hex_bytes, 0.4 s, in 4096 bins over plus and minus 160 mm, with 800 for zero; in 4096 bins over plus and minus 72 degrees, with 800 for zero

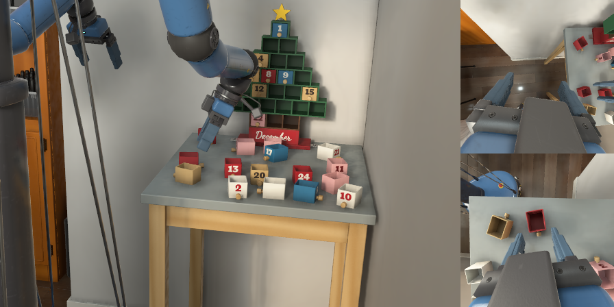R -53 427 1463, -42 91 -3, -7 0 100, 56. L -336 246 1578, 19 87 46, 92 0 -38, 94. Base. Camera 1259, 1 30 95, 100 -4 0

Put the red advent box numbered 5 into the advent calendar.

78C8009AC7FE800805669800800800800800800000800800800
